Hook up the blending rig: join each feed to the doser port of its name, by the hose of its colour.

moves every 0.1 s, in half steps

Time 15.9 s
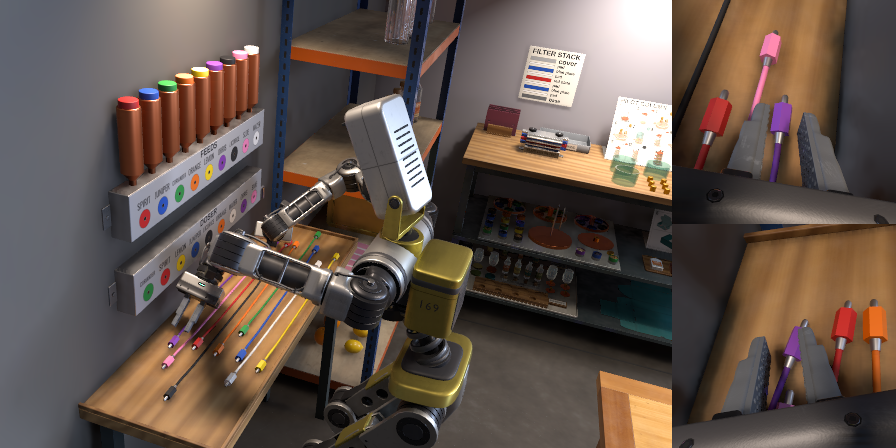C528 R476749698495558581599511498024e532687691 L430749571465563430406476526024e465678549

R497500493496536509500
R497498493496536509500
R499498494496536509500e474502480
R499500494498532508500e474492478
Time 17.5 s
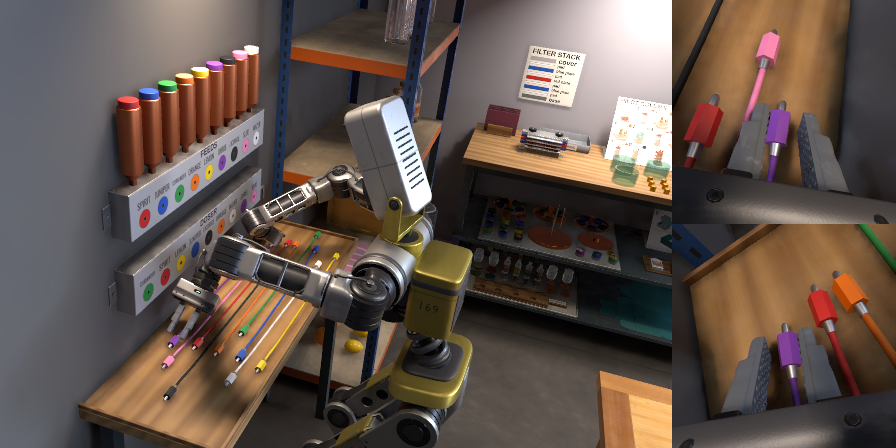C528 R478753701525563574585523452024e526691686 L427753568464562430407474524024e464680547

R500522508502502502500e498504498 L495520497
R499516504 L496516499
R498508500 L498510502
hold
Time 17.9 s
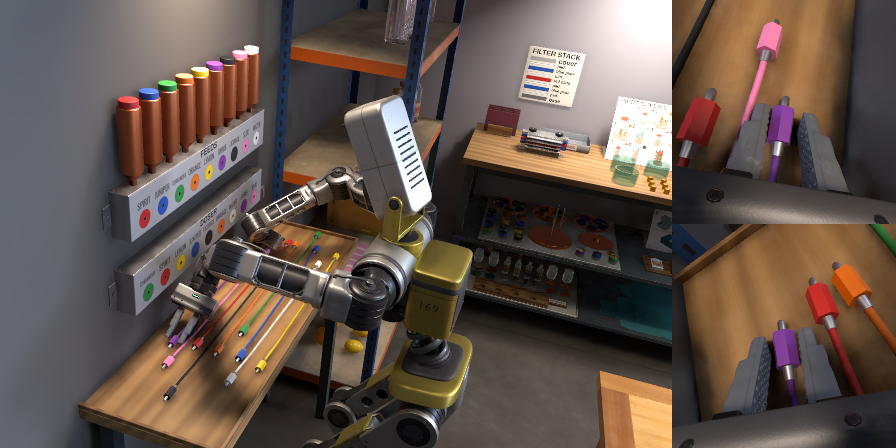C528 R478756702525563574584524452024e525692685 L426756567464563431407474524024e464682547

hold
R498500500500500500476 L502498500500500500476
hold
R500500500
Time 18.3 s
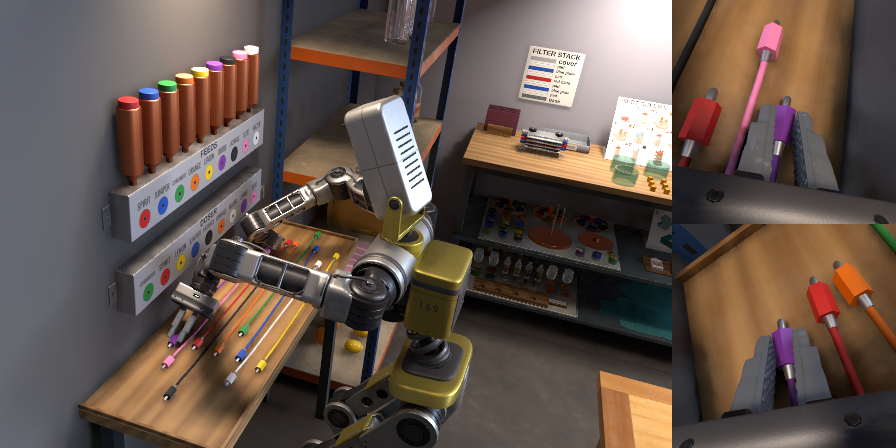C528 R477756702525563574584524452015e525692685 L427755568464563431407473524015e464682547

hold
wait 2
R502490498 L502492498
R505478497 L504480499
R510460494 L513460497e502466490
